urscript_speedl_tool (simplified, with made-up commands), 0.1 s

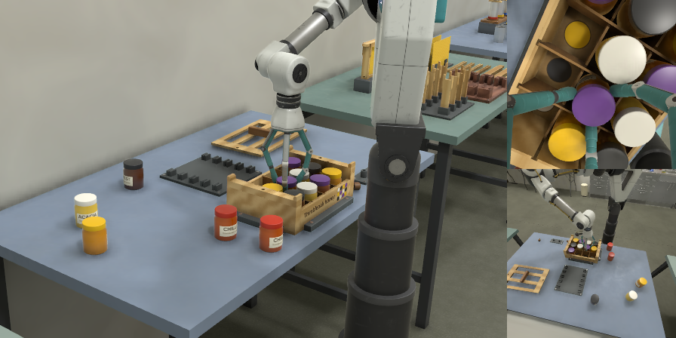R 102 728 1724, 1 100 0, 82 -1 -57, 47, tips 0 -27 199, 28 16 199, -26 15 199. Base. Camera 800, 1 37 93, 100 -3 0

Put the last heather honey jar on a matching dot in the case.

speedl(in_tool([-0.006, -0.002, -0.009, 0.00, 0.00, 0.00]), a=5)
rq_move(186)
set_thumb([0.000, 0.000, 0.000])
set_index([0.022, 0.009, 0.000])
set_middle([-0.011, 0.001, -0.010])
set_base([0.000, 0.000, 0.00])
